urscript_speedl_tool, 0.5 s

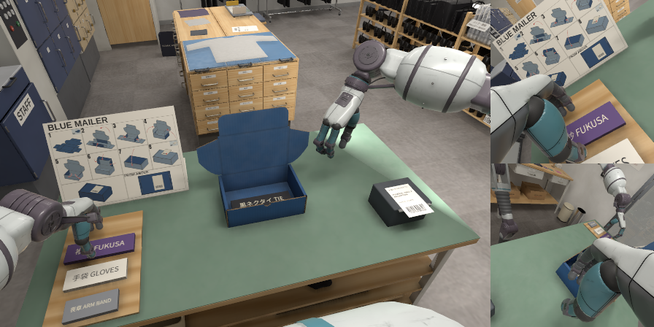R 247 536 716, 0 100 0, -80 0 -61, 40, tips 22 28 153, 30 88 155, 6 88 154. L -425 647 495, 0 100 -1, 23 -1 -97, 69, tips 22 -13 154, 30 -103 155, 6 -102 155. Base. Camera 1535, -2 64 77, 100 3 0

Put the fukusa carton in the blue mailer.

speedl(in_tool([0.000, 0.000, 0.000, 0.00, 0.00, 0.00]), a=5) # right
rq_move(170) # right
set_thumb([0.000, 0.000, 0.000]) # right
set_index([0.000, 0.000, 0.000]) # right
set_middle([0.000, 0.000, 0.000]) # right
speedl(in_tool([0.002, -0.004, 0.063, 0.00, 0.00, 0.00]), a=5) # left
rq_move(116) # left
set_thumb([0.000, -0.001, 0.000]) # left
set_index([0.000, 0.001, 0.000]) # left
set_middle([0.000, 0.000, 0.000]) # left
set_base([0.000, 0.000, 0.000])
